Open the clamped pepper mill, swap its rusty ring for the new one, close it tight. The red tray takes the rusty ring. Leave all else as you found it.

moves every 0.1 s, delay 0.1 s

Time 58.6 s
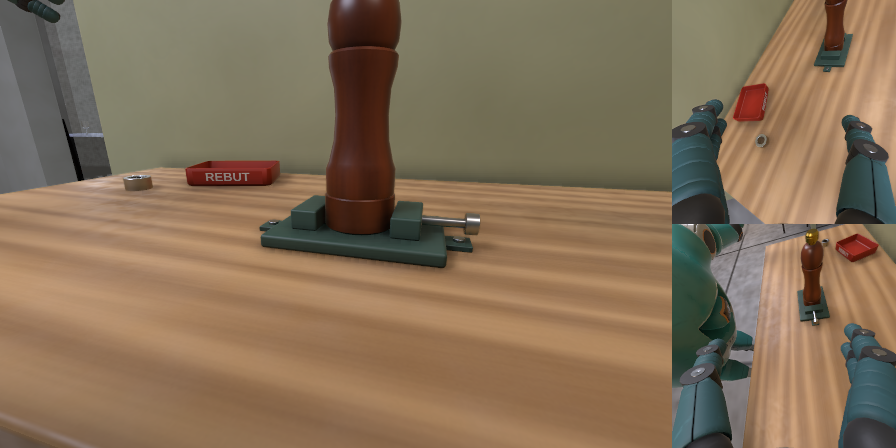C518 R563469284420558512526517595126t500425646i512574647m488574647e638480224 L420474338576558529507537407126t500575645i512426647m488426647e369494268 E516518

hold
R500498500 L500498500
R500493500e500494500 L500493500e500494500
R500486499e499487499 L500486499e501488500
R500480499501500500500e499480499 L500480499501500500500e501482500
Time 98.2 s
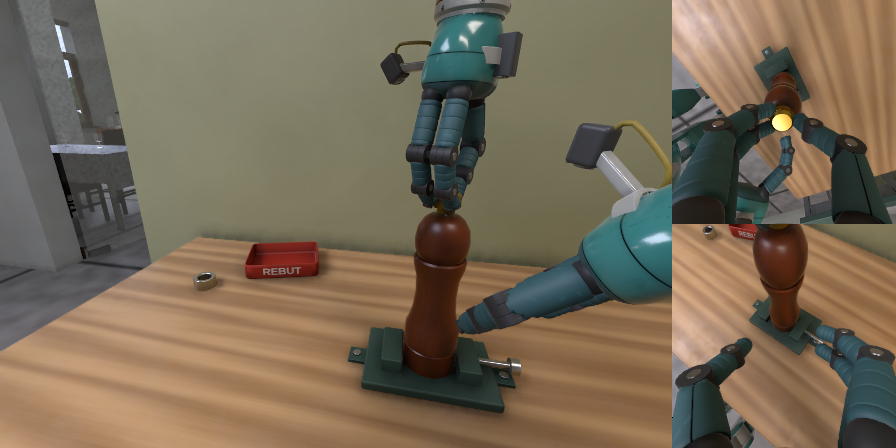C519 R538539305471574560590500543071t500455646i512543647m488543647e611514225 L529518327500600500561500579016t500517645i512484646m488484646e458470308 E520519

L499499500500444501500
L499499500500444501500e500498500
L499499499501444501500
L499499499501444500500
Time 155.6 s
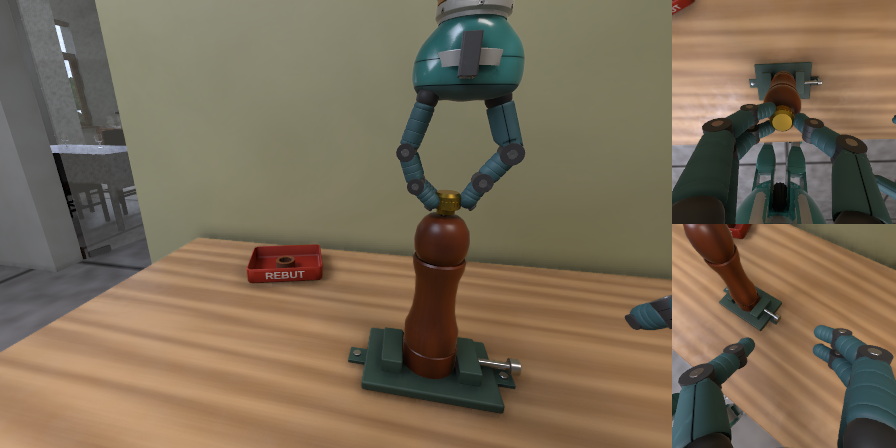C519 R566534300472575560591501541066t500458646i512541646m488541646e625501205 L530518326500600500592500460018t500518645i512483646m488483647e458471308 E520519

L499500500499556500500t500483493i500513495m500515495
L499500500499556500500t500481491i500515494m500516493
L499499500500557499500t500480491i500516494m500517493
L499500500500556499500
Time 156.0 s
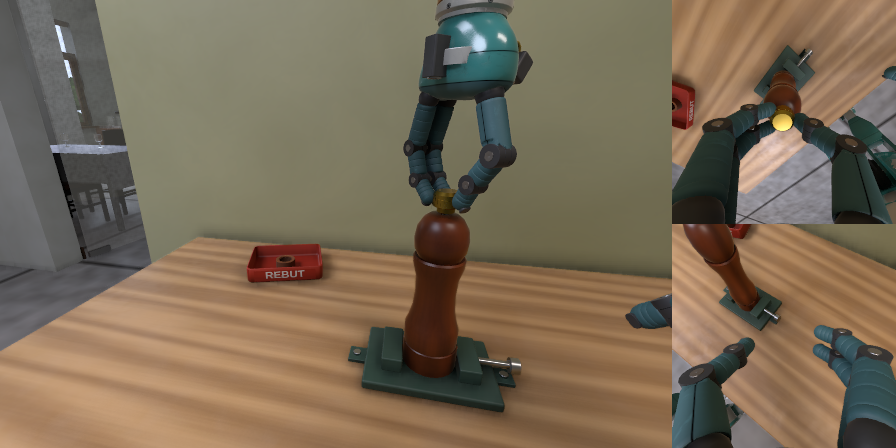C519 R566533300472575560591501541066t500458646i512541646m488541646e625501205 L529518326500600500533500406017t500518645i512484646m488484647e458470308 E520519

L500500500499556500500e500497500
L500499500499556500500
L500499500500556500500
L499500501500557499500
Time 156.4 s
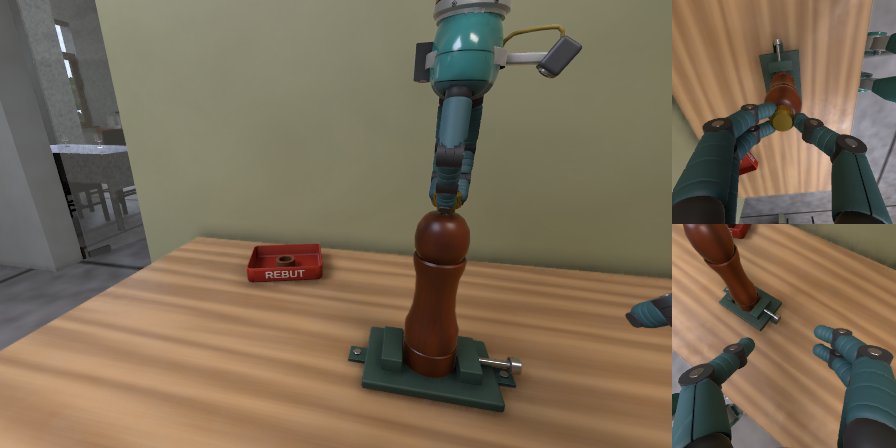C519 R566533300472575560591501541066t500458646i512541646m488541646e625501205 L529518326500600500453500412017t500518645i512484646m488484647e457470308 E520519

L500500501500556499500
L500500501500556500500e500497499
L500500501500556500500
L500499501499557500500
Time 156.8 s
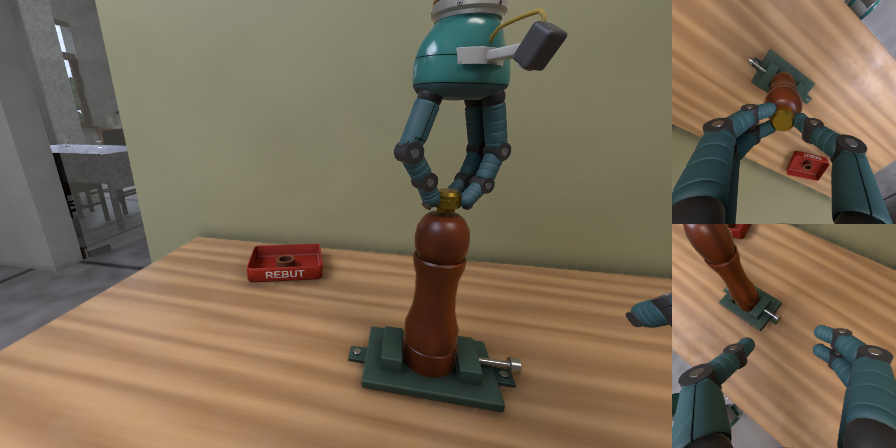C519 R566533300472575560591500541066t500458646i512541646m488541646e625501205 L529518326500600500403500475017t500518645i512484646m488484646e457470309 E520519

L500500501499557500500
L500500501500557500500
L500499501500556500500
L500500501500556500500e500497500
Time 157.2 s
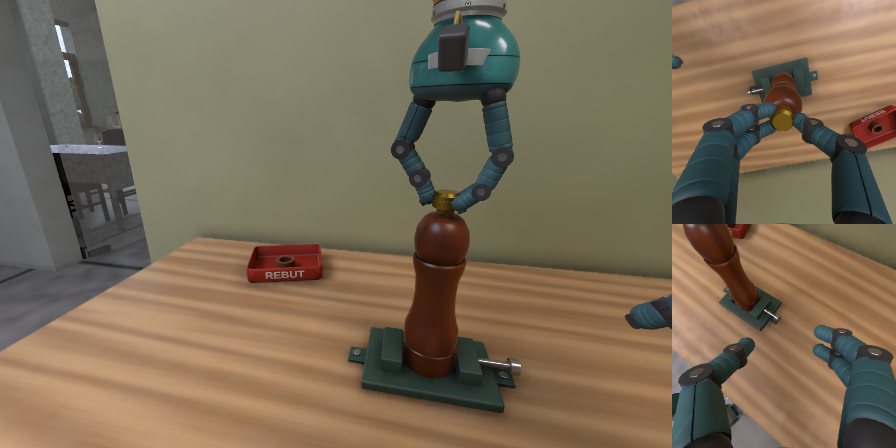C519 R566533300472575560591501541066t500458646i512541646m488541646e625501205 L529518327500600500417500556017t500518645i512484646m488484647e457470308 E520519

L501500500499557500500
L501499500499557500500
L501499500500556499500
L501500500500556499500
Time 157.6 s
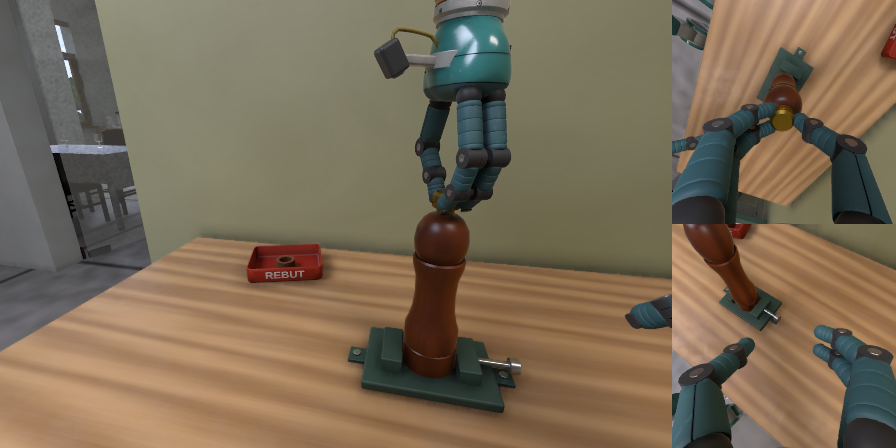C519 R566533300472575560591501541066t500458646i512541646m488541646e625501205 L529518327500600500486500599017t500518645i512484646m488484647e458470308 E520519

L500500500500557500500e500497500
L500499500500556500500
L501499500499556500500
L500500500499552500500
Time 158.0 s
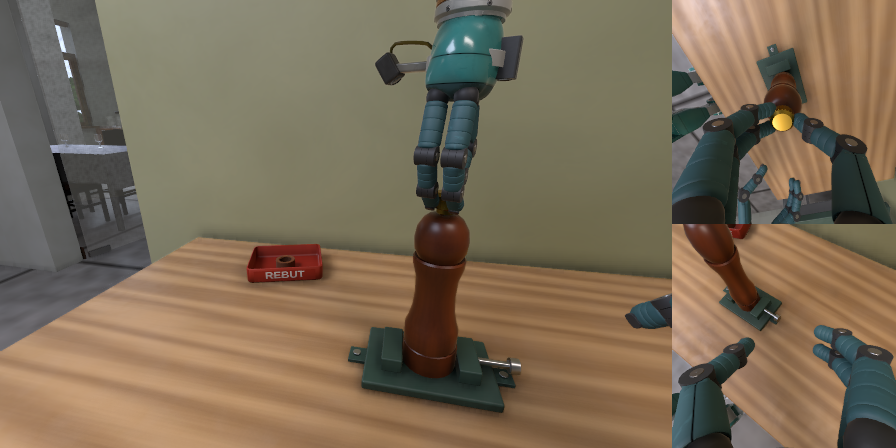C519 R566533300472575560591501541066t500458646i512541646m488541646e625501205 L530518327500600500564500577017t500518645i512484646m488484647e458469308 E520519

L500499500500533500500
hold
L500500500500502500500
hold
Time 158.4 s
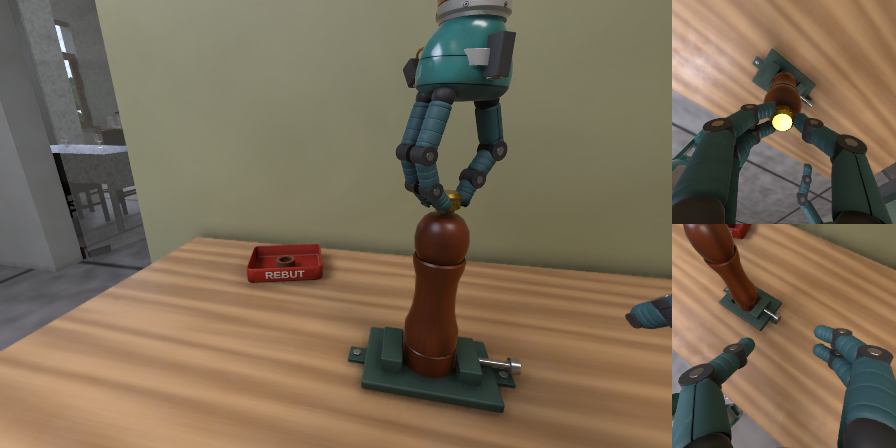C519 R566533300472575560591501541066t500458646i512541646m488541646e625501205 L530518327500600500593500537017t500518645i512484646m488484647e458470308 E520519

Lt500485494i500512496m500512496
Lt500495498i500504499m500504499
Lt500501500i500499500m500499500
Lt500502500i500498500m500498500
Lt500503500i500497500m500497500
Lt500504500i500496500m500496500
Lt500505500i500495499m500494499
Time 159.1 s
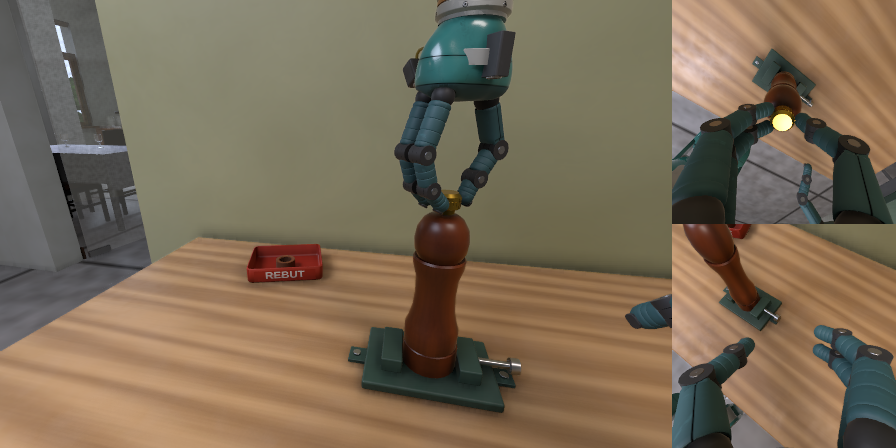C519 R566533300472575560591501541066t500458646i512541646m488541646e625501205 L530518327500600500593500537023t500521645i512481647m488481647e458470308 E520519

hold
Li500497500m500497500
hold
L500499500500496500500
L500499501500477500500
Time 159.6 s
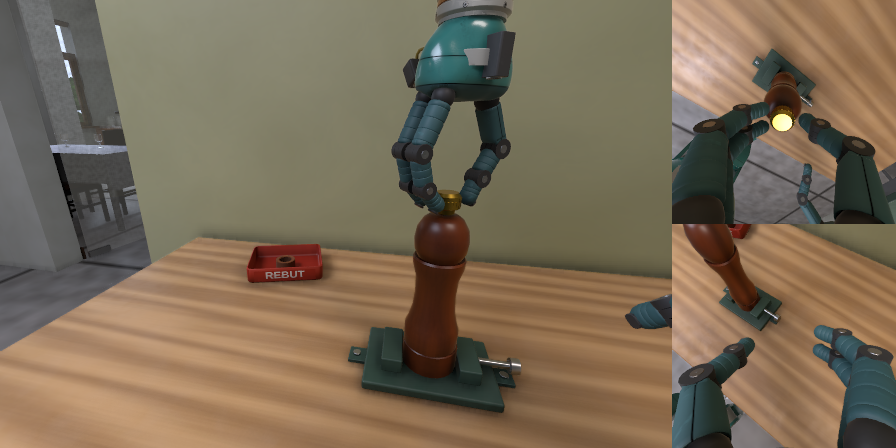C519 R566533300472575560591501541066t500458646i512541646m488541646e625501205 L530518327500600500593500537032t500525645i512476646m488476647e458470308 E520519

L500500501501456500500e499497500
L499501500501446500500
L499500500500444500500
L499500501500443500500
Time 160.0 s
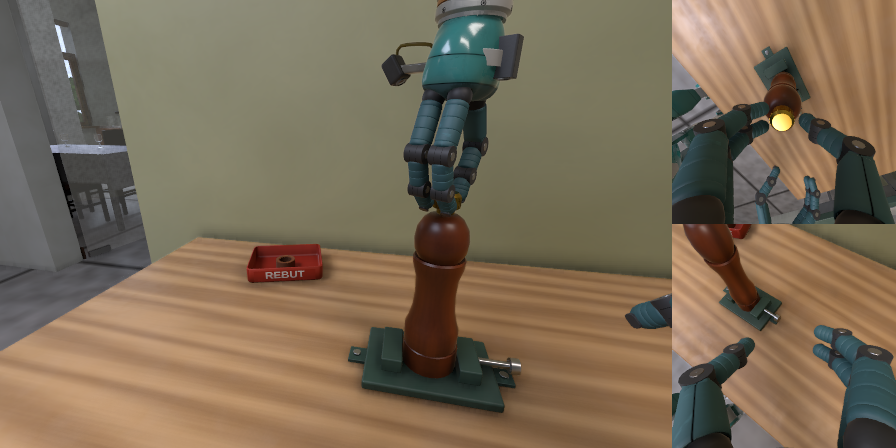C519 R566533300472575560591501541066t500458646i512541646m488541646e625501205 L530518327500600500562500579033t500525645i512476647m488475647e458469308 E520519

L499500501500443500500e500499500
L499500500500444500500
L499499500500444501500
L499500500500444501500
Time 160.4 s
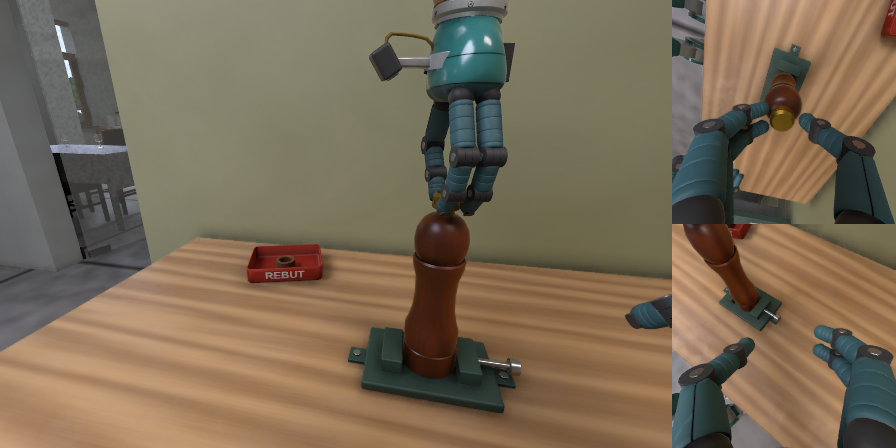C519 R566533300472575560591500541066t500458646i512541646m488541646e625501205 L529518327500600500482500598033t500525645i512476647m488475647e457470308 E520519

L500500500501444500500e499499501
L499500499501444500500
L499500499500443500500
L500499499500443500500
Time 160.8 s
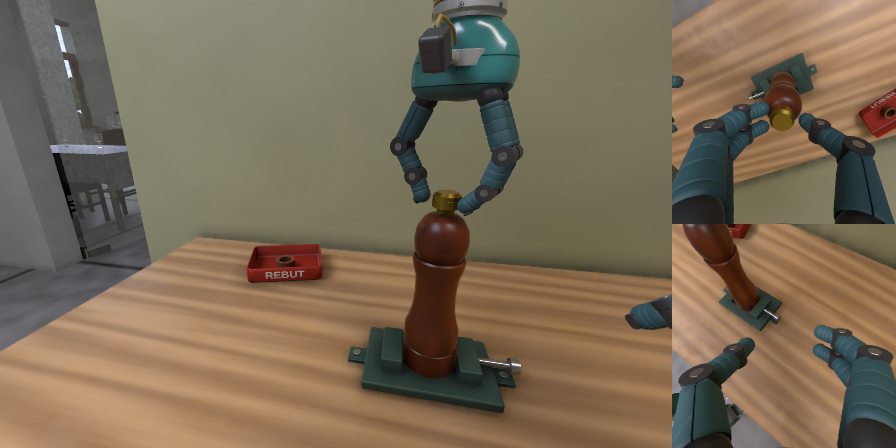C519 R566534300472575560591501541066t500458646i512541646m488541646e625501205 L529518327500600500416500554033t500525645i512476647m488475647e457470308 E520519

L500500499500444500500e500498500
L500501499500444501500
L500500499500444501500
L501500499500443500500
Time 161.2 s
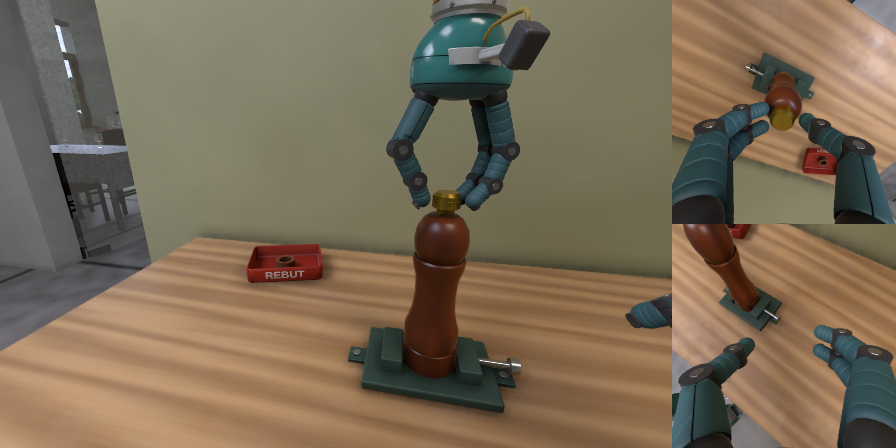C519 R566533300472575560591500541066t500458646i512541646m488541646e625501205 L529518327500600500404500474033t500525645i512476647m488475647e457470308 E520519

L501500499501444500500e499499500
L500500499501444500500
L500500500500444500500
L501500500500444500500
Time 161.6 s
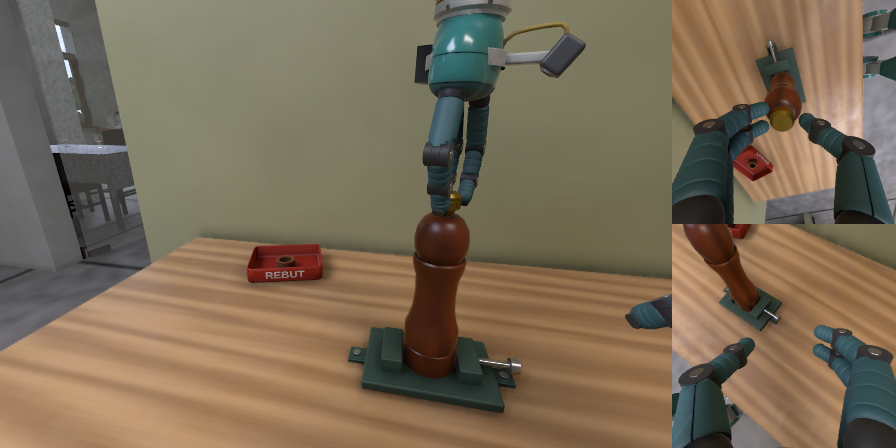C519 R566533300472575560591501541066t500458646i512541646m488541646e625501205 L529518326500600500455500411033t500525645i512476647m488475647e457470308 E520519

L501500500500444501500e502498500
L501500500500444501500
L501500501501444500500
L501500501501444500500
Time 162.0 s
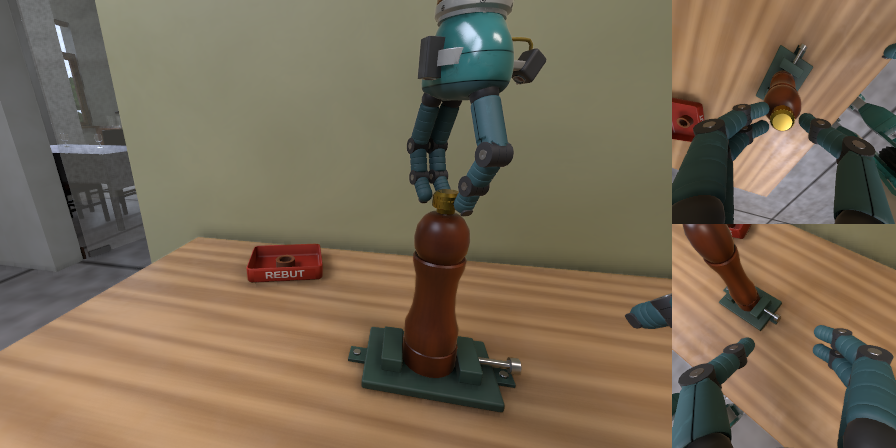C519 R566533300472575560591501541066t500458646i512541646m488541646e625501205 L529518326500600499536500407033t500525645i512476647m488475647e458470308 E520519

L500500500500443500500e501499499
L500500500500444500500
L501499501501448500500
L500502501500467501500
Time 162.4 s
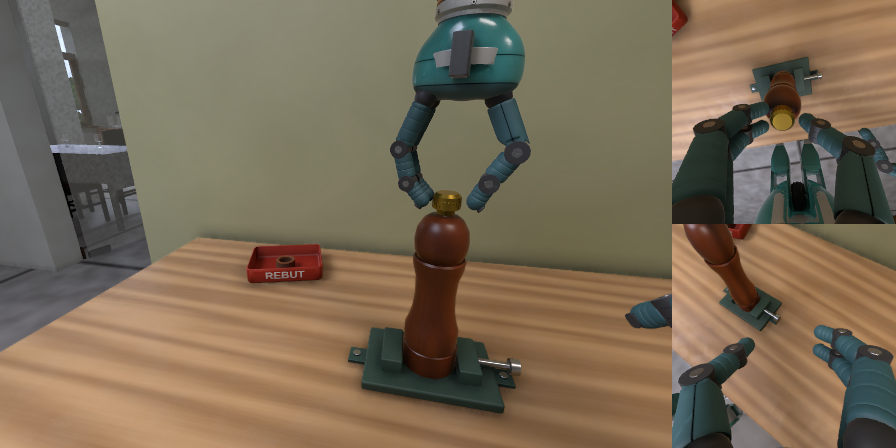C519 R566533300472575560591500541066t500458646i512541646m488541646e625501205 L530518326500600500593500464033t500525645i512476647m488475647e458470308 E520519

L500500500500488500500
L500499500500498500500
L500500500
hold
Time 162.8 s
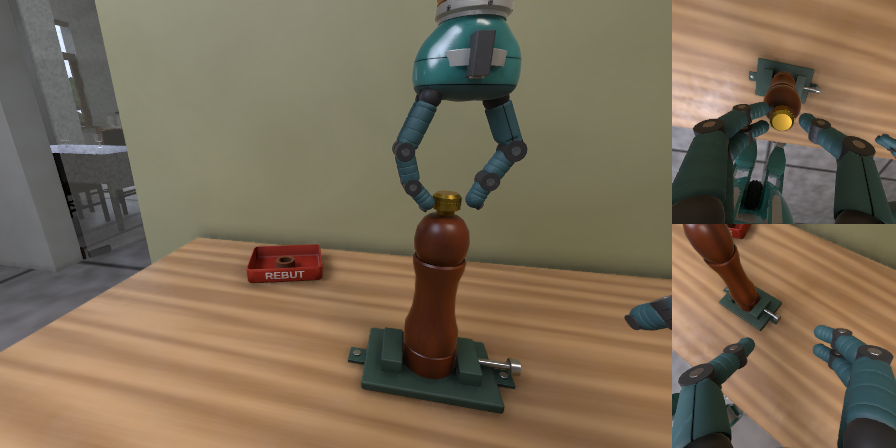C519 R566534300472575560591501541066t500458646i512541646m488541646e625501205 L530518327500600500600500493033t500525645i512476647m488475647e458471308 E520519

Lt500497500i500504500m500505500
Lt500496500i500505500
Lt500496500i500505500m500505500
Lt500496500i500505500m500505500
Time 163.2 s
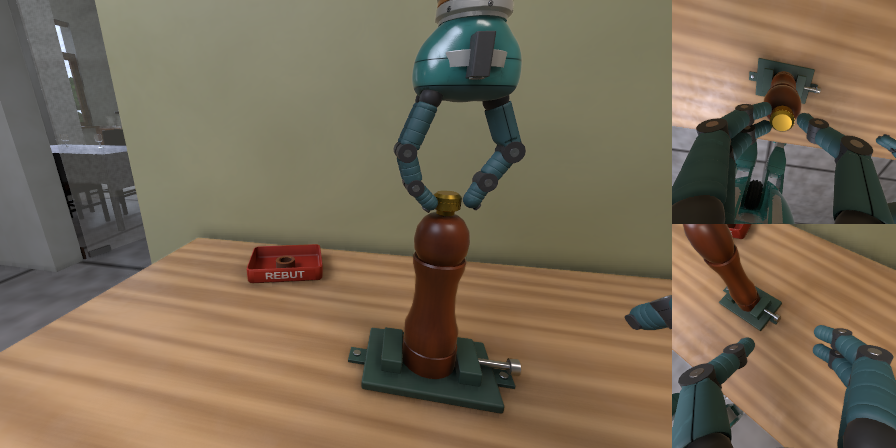C519 R566534300472575560591501541066t500458646i512541646m488541646e625501205 L530518327500600500600500492026t500522645i512479647m488479647e458471308 E520519

Lt500496500i500505500m500505500
Lt500496500i500505500m500501500
Lt500498499i500503499m500504499
Lt500490496i500508497m500510496
Lt500482492i500514494m500516494
Lt500480491i500516493m500517493
L500499500500504500500
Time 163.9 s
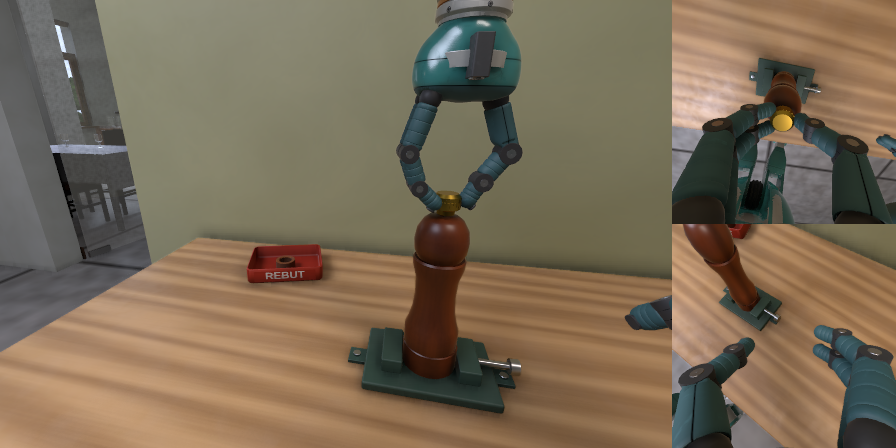C519 R566534300472575560591501541066t500458646i512541646m488541646e625501205 L530518327500600500600500492018t500518645i512484646m488483646e458471308 E520519

L500499499500523500500i500515494
L500499499500544500500
L500499499500554500500e499497501
L500499499499556499500
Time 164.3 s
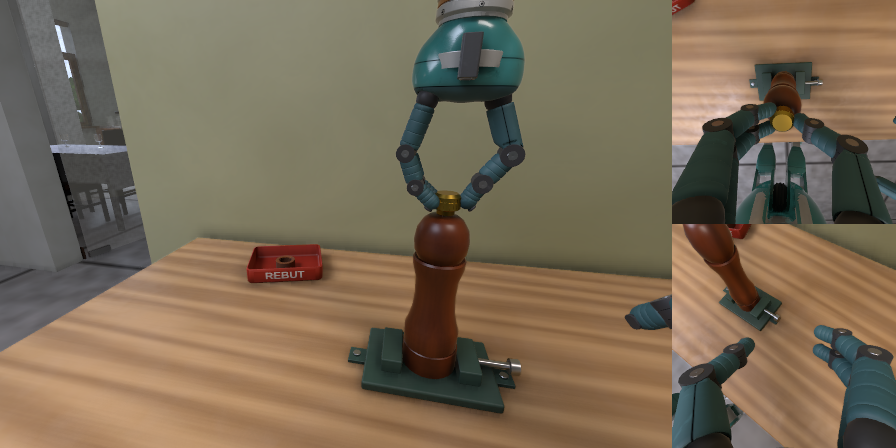C519 R566534300472575560591501541066t500458646i512541646m488541646e625501205 L530519326500600500592500461017t500518644i512484646m488483646e458471308 E520519

L499499499499556499500
L499499499500556500500
L499499500500556500500e499497500
L499499500499556500500
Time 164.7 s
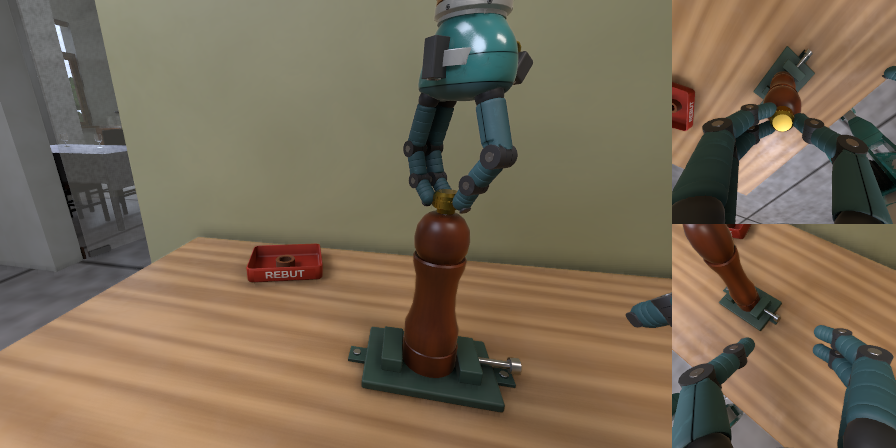C519 R566533300472575560591501541066t500458646i512541646m488541646e625501205 L529518326500600500533500406017t500518644i512484646m488483646e458471308 E520519

L499499500499556500500
L499499500500556499500
L499499501500557499500
L499499501500557500500e500497500
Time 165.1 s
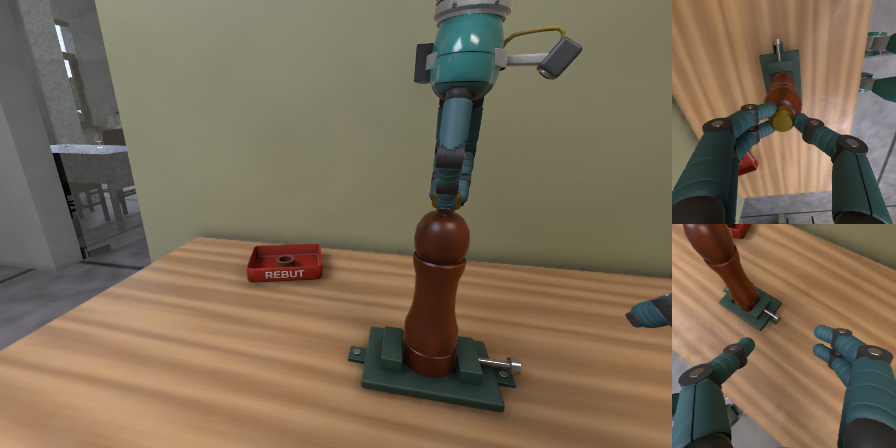C519 R566533300472575560591501541066t500458646i512541646m488541646e625501205 L529518326500600500453500412017t500518644i512484646m488483646e457470308 E520519

L499499501500556500500
L500499501499556500500
L500499501499557500500
L500499501500556500500e500497500
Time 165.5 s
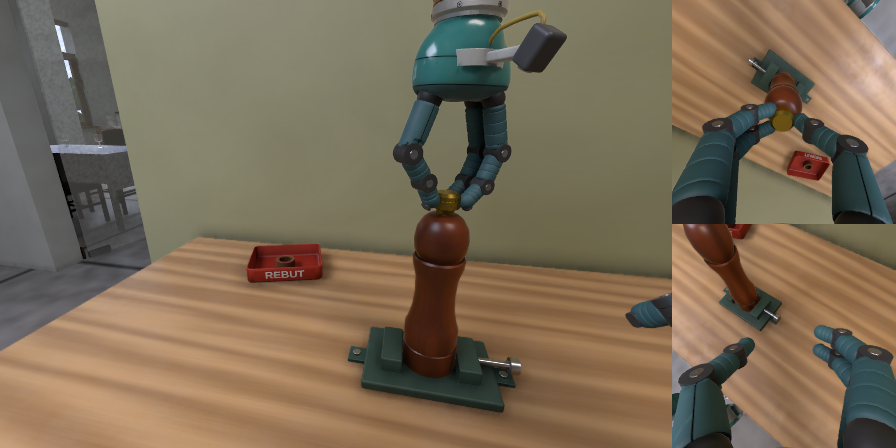C519 R566533300472575560591501541066t500458646i512541646m488541646e625501205 L529518326500600500403500476017t500518644i512484646m488484646e457470308 E520519

L500499501500556500500
L500499501500556500500
L501499501499556500500
L501499501499556500500
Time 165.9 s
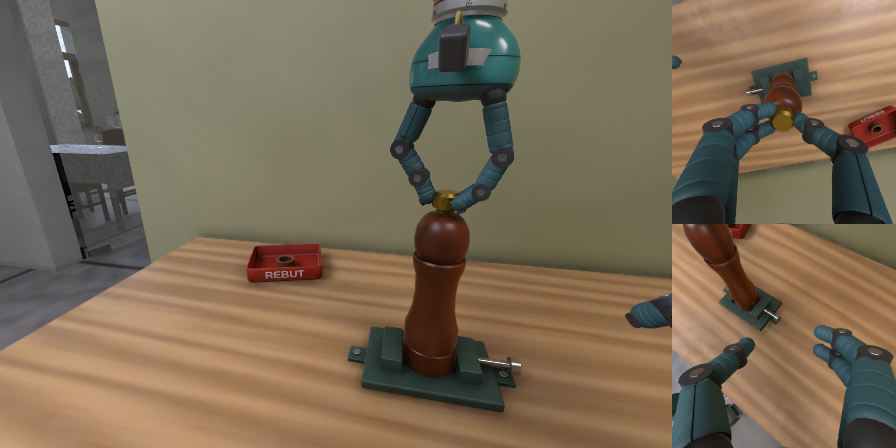C519 R566533300472575560591501541066t500458646i512541646m488541646e625501205 L529518327500600500417500556017t500518644i512484646m488484646e457470309 E520519

L501499501500556499500e500497499
L501499501500557499500
L501499500500556500500
L501499500500556500500
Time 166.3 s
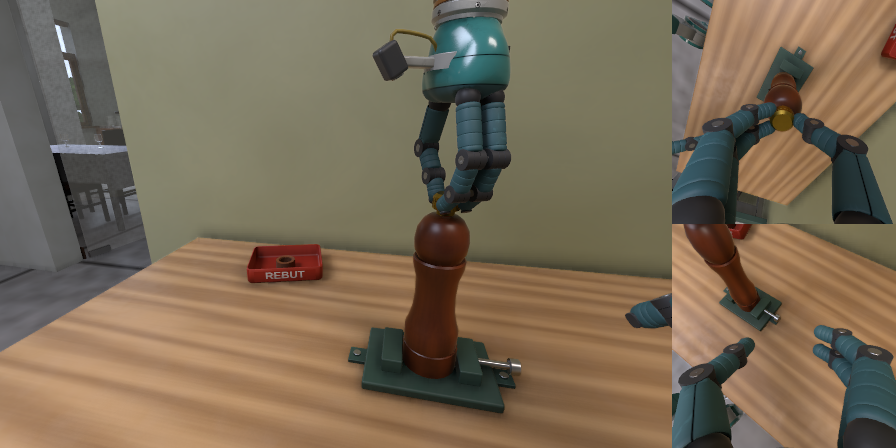C519 R566533300472575560591500541066t500458646i512541646m488541646e625501205 L529519327500600500486500599017t500518644i512484646m488484646e457470308 E520519

L501499500499556500500
L501499500499556500500e501497500
L501499499500556500500
L501499499500553499500
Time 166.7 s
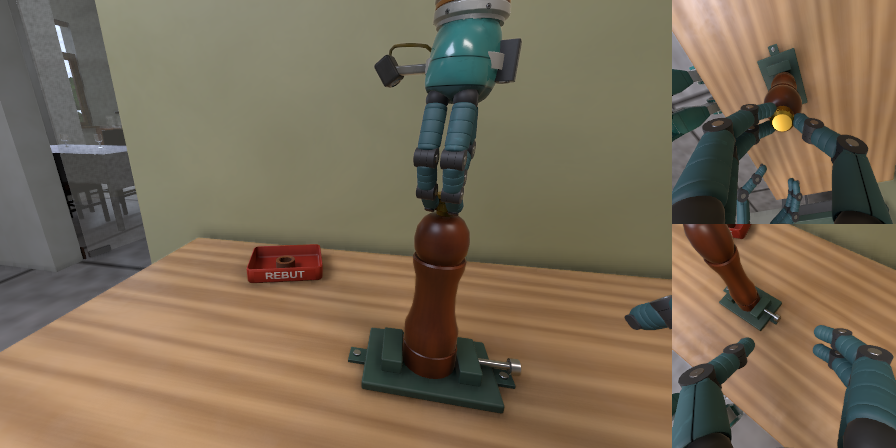C519 R566534300472575560591501541066t500458646i512541646m488541646e625501205 L529519327500600500563500578017t500518644i512484646m488484646e458470308 E520519

L501499500500534499500
hold
L500499500500502500500
hold
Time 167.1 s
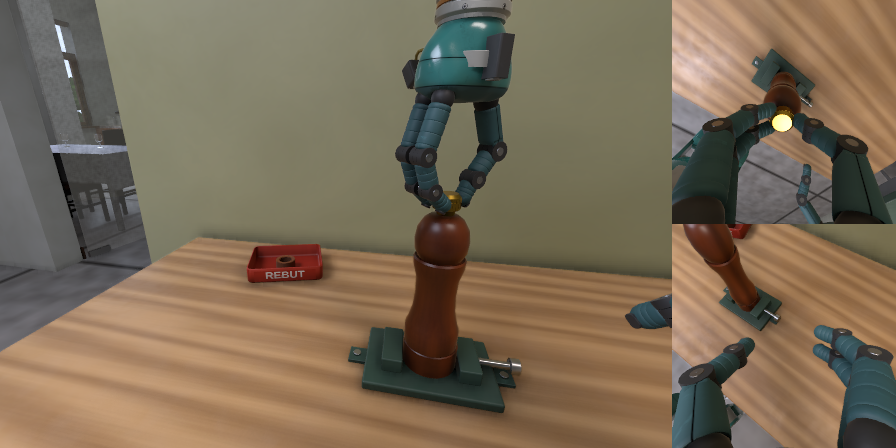C519 R566533300472575560591501541066t500458646i512541646m488541646e625501205 L530519327500600500593500537017t500518644i512484646m488483646e458470308 E520519

Lt500485494i500512496m500512496
Lt500495499i500504499m500504499
Lt500501500i500499500m500499500
Lt500502500i500498500m500498500
Lt500503500i500497500m500497500
Lt500504500i500496500m500496500
hold
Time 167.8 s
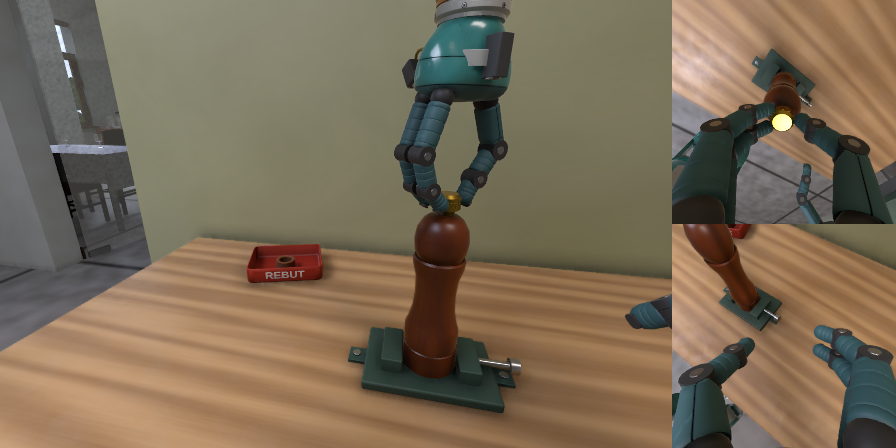C519 R566533300472575560591501541066t500458646i512541646m488541646e625501205 L530518327500600500593500537023t500520645i512481646m488480647e458470308 E520519

Lt500501500i500497500m500497500
Lt500501500i500497500
Lt500501500
L500500500500496500500t500502500m500499500
L500500500500477500500
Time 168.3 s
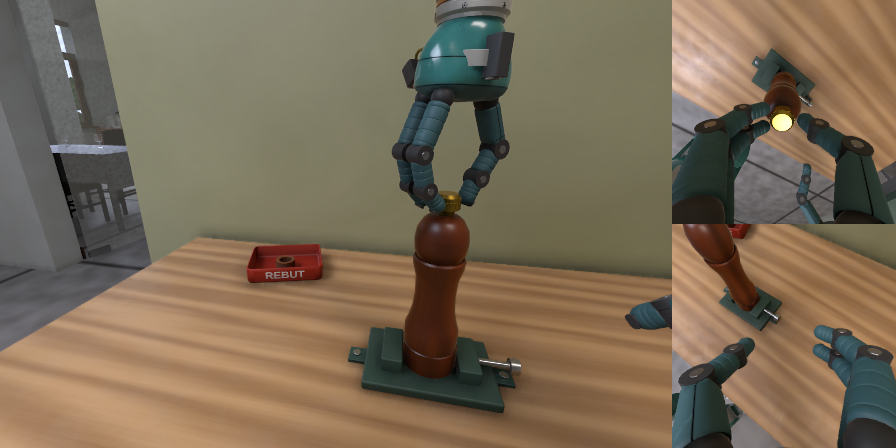C519 R566533300472575560591501541066t500458646i512541646m488541646e625501205 L530518327500600500593500538030t500524645i512477646m488477647e458470308 E520519

L500500500500456501500
L499500501500446501500e500497500
L499500501501444500500
L499500500501444500500
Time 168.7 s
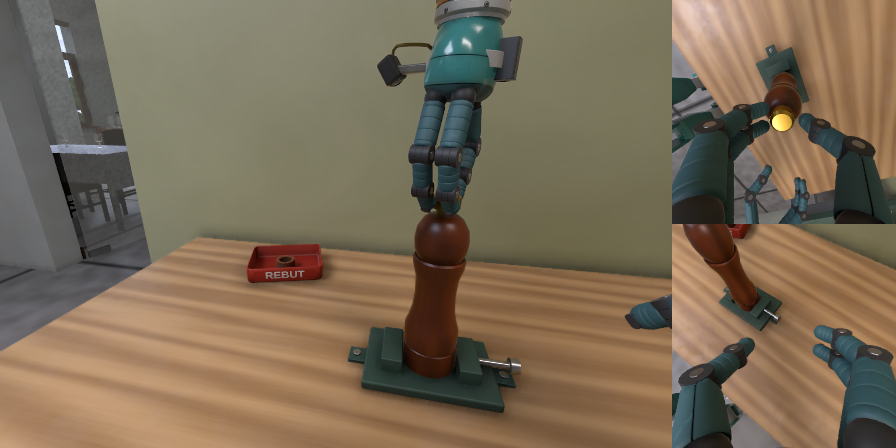C519 R566533300472575560591501541066t500458646i512541646m488541646e625501205 L529518327500600500552500585032t500525645i512476646m488476647e458470308 E520519

L499500500500444500500
L499500500500443500500
L499500500500444501500e500498500
L499500500500443501500
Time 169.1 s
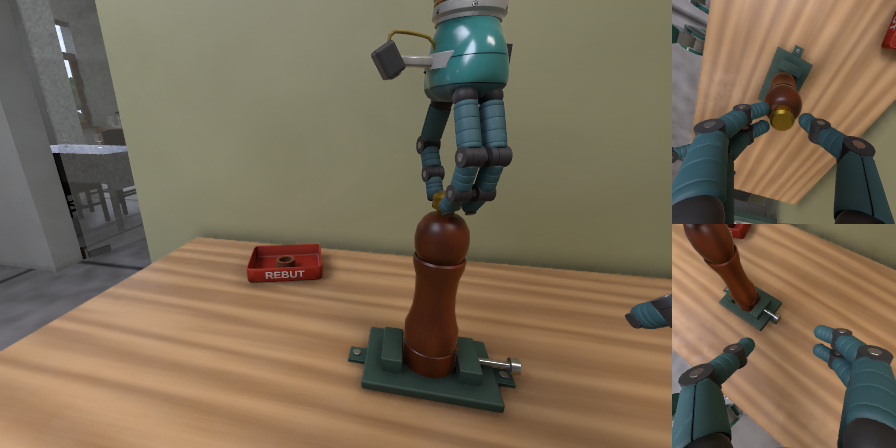C519 R566533300472575560591501541066t500458646i512541646m488541646e625501205 L529518327500600500472500596032t500525645i512476646m488476647e457470308 E520519

L500499500501444500500
L500500499501444500500
L499500499500444500500e499499500
L499500499500444500500
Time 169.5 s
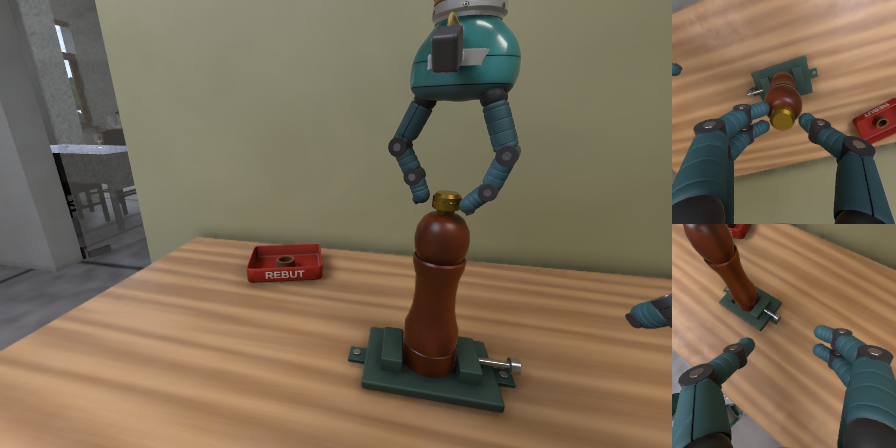C519 R566533300472575560591501541066t500458646i512541646m488541646e625501205 L529518327500600500410500544032t500525645i512476646m488476647e457470308 E520519

L500499499500443500500
L500501499500444500500
L500500499500444501500e500498500
L501500499500443501500
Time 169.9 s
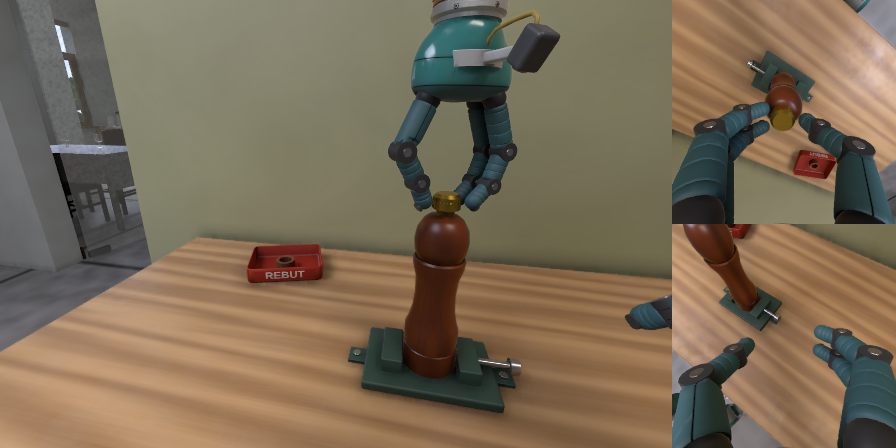C519 R566534300472575560591501541066t500458646i512541646m488541646e625501205 L529519326500600500407500463032t500525645i512476646m488476647e457471308 E520519

L501500499501444500500
L501500499501444500500
L500500500500444500500
L501500500500443500500e501498500
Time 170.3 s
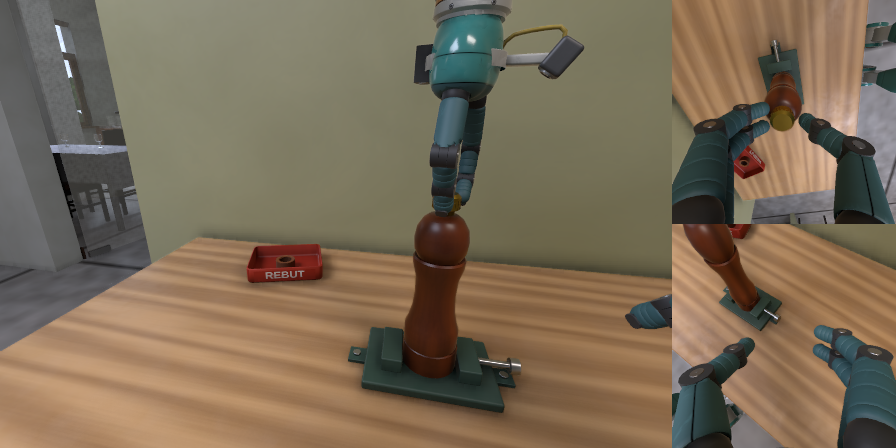C519 R566533300472575560591501541066t500458646i512541646m488541646e625501205 L529518326500600500465500406032t500525645i512476646m488476647e457471308 E520519

L501500500500443500500
L501499500501443500500
L501500500500444501500
L501500500500444501500e502499500
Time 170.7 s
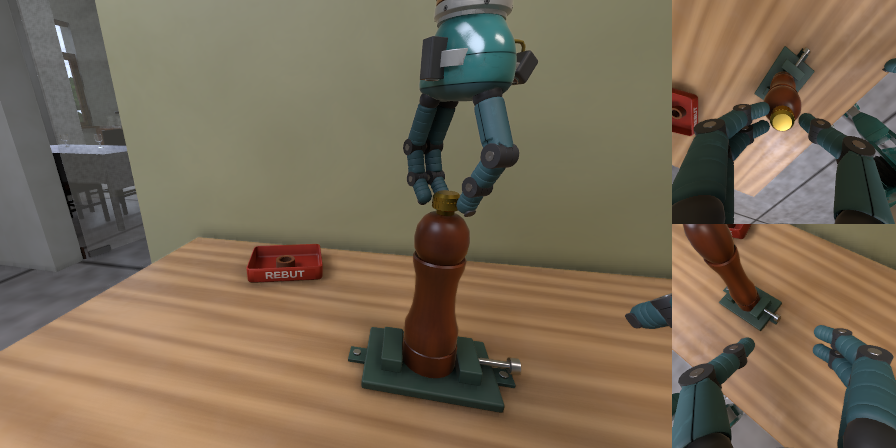C519 R566533300472575560591501541066t500458646i512541646m488541646e625501205 L530518326500600500546500411032t500525645i512476646m488476647e458470308 E520519

L500500501500444500500
L500500501501444500500
L500500501501448500500
L500500500500467500500
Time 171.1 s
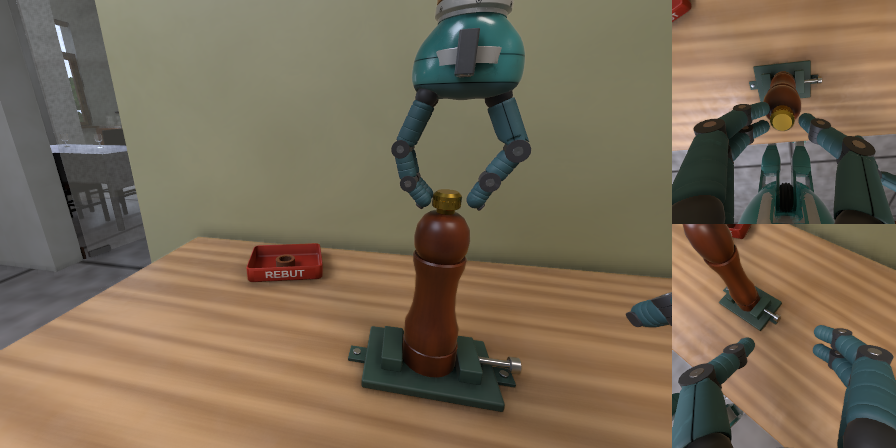C519 R566533300472575560591501541066t500458646i512541646m488541646e625501205 L530518326500600500596500473032t500525645i512476646m488476647e458470308 E520519

L500500500
hold
hold
Lt500496500i500505500m500506499
hold
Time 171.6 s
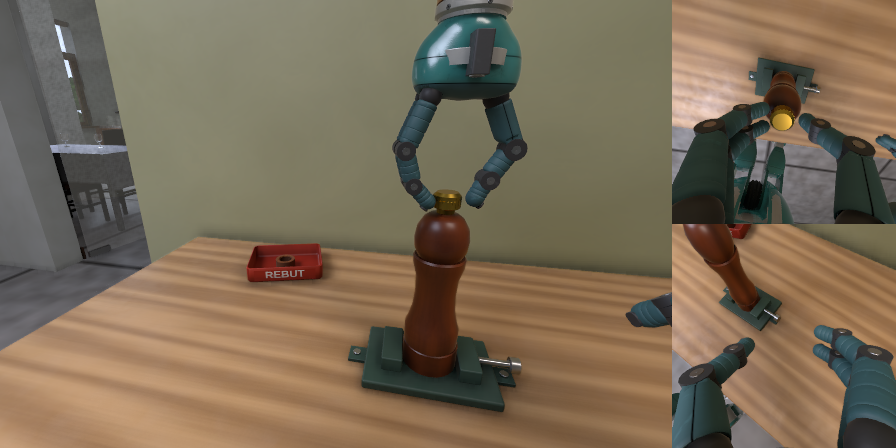C519 R566533300472575560591501541066t500458646i512541646m488541646e625501205 L530518326500600500600500493032t500525645i512476646m488476647e458471308 E520519

Lt500496500m500505500
Lt500496500i500505500m500504500
Lt500496500i500505500m500504500
Lt500496500i500501500m500501500
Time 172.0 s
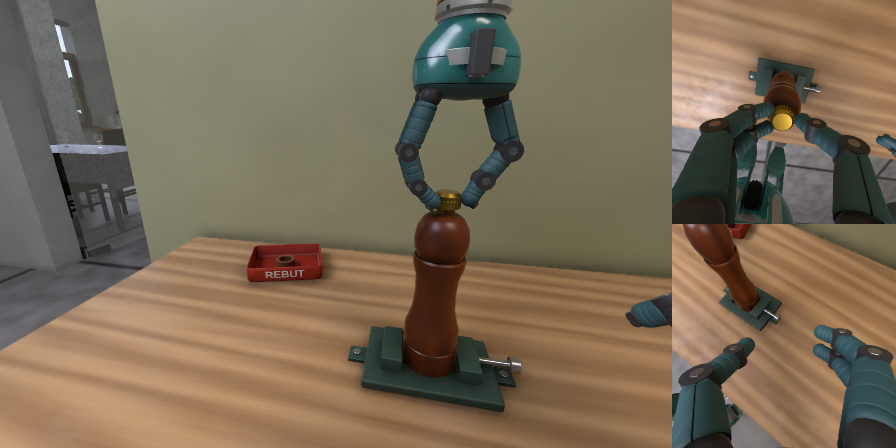C519 R566533300472575560591501541066t500458646i512541646m488541646e625501205 L530518326500600500600500492021t500520645i512481647m488482647e458471308 E520519

Lt500495498i500505498m500505498
Lt500483492i500514494m500514494
Lt500472485i500524489m500523489
Lt500470484i500525489m500525489
L500500500500511500500t500471484e501496499
L500499500500532500500
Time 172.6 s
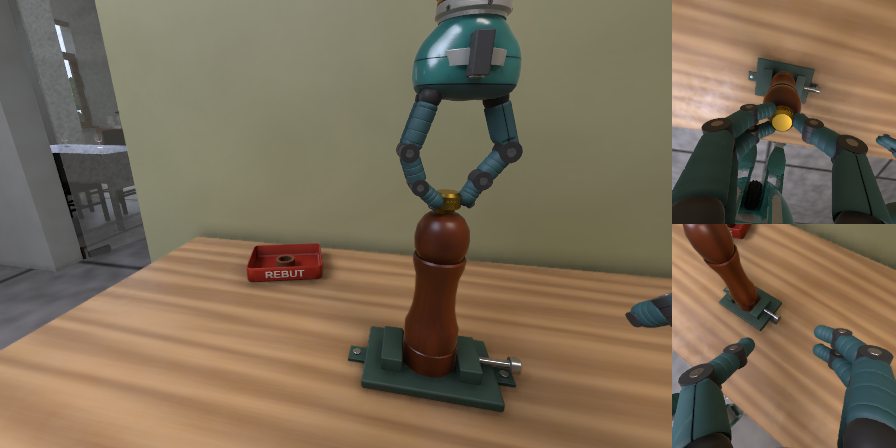C519 R566533300472575560591501541066t500458646i512541646m488541646e625501205 L530518326500600500600500492016t500517644i512484646m488484646e458471308 E520519

L500499499500547500500
L500500499500552500500i500524489
L500500499500553500500
L499499500500553500500e499497500
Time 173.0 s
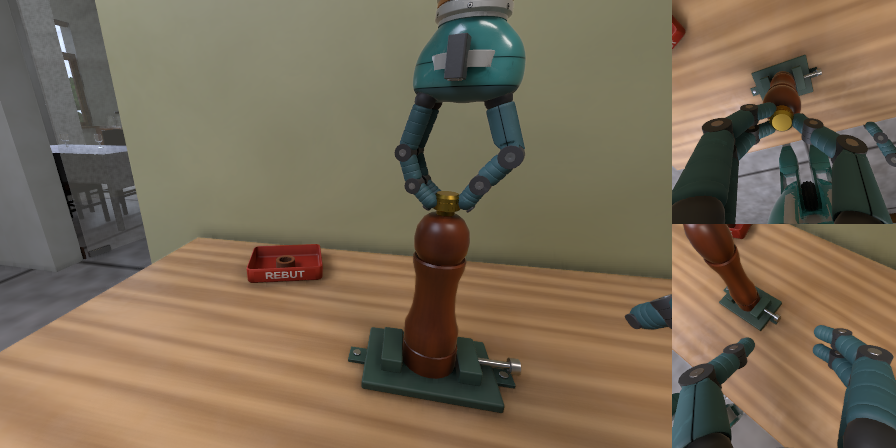C519 R566533300472575560591501541066t500458646i512541646m488541646e625501205 L530519326500600500579500438016t500517644i512484646m488484646e458471308 E520519

L499499500499552500500
L499500500499552500500
L499500500500552500500
L499499500500553499500
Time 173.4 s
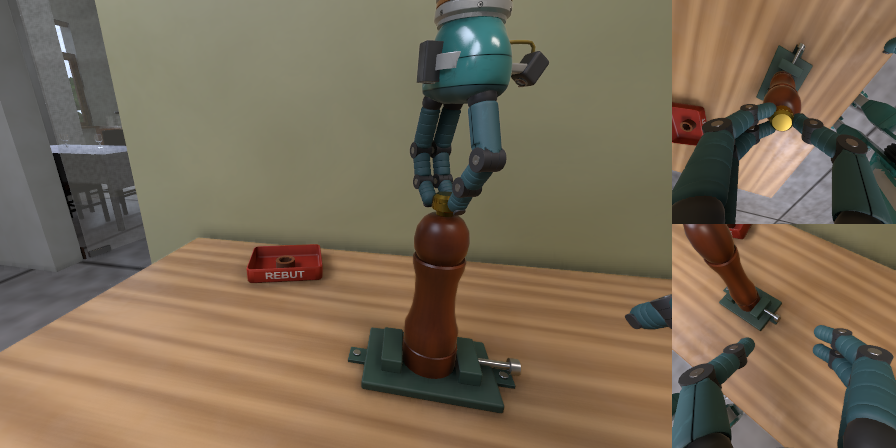C519 R566534300472575560591501541066t500458646i512541646m488541646e625501205 L529519326500600500512500401016t500517644i512484646m488484646e458471308 E520519

L499499501499553500500e499497501
L500500501500552500500
L500500501500553500500
L500499501500553499500
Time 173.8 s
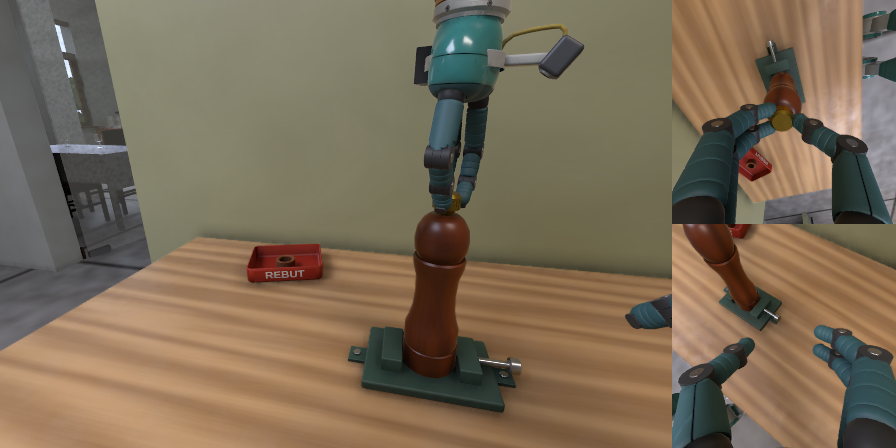C519 R566533300472575560591501541066t500458646i512541646m488541646e625501205 L529518326500600500439500421016t500517644i512484646m488484646e457470309 E520519

L500499501499553500500
L500500501500552500500e500497499
L500500501500552500500
L501499501500553499500
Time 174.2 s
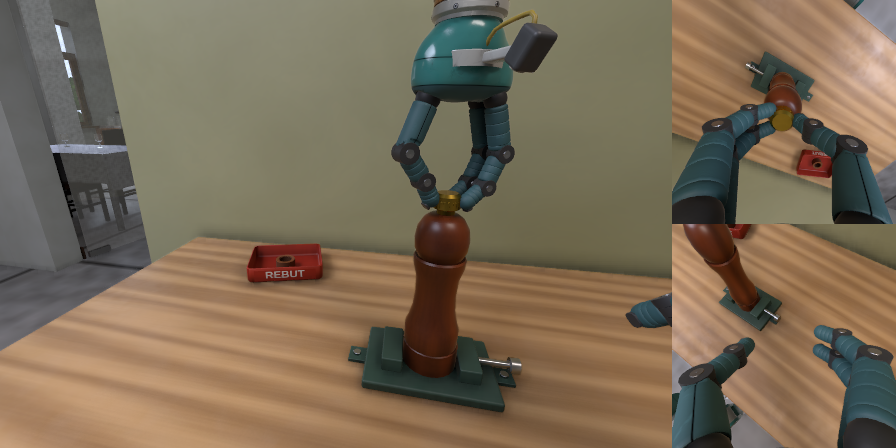C519 R566533300472575560591501541066t500458646i512541646m488541646e625501205 L529519326500600500401500487016t500517644i512484646m488484646e457470308 E520519

L501500501499552500500
L501500501499553500500
L501499500500553500500
L501499500500553499500e499497501
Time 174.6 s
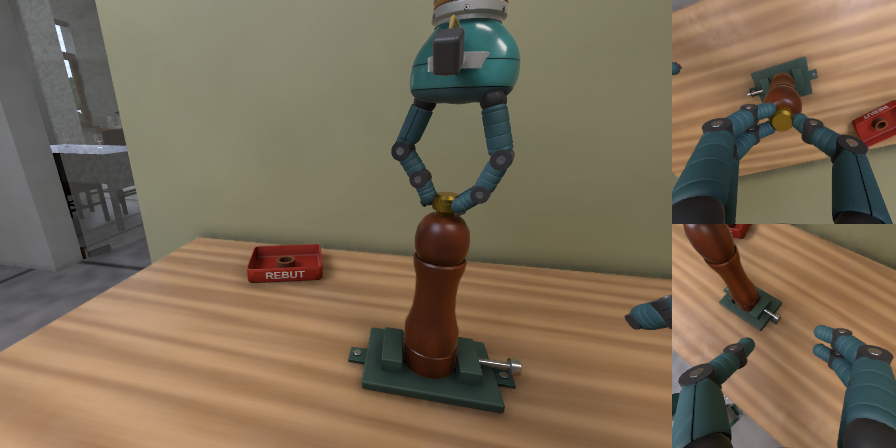C519 R566534300472575560591501541066t500458646i512541646m488541646e625501205 L529519327500600500420500560016t500517644i512484646m488484646e458471308 E520519

L501500500499552499500
L501500500499552500500
L501499500500553500500
L501499500500553500500
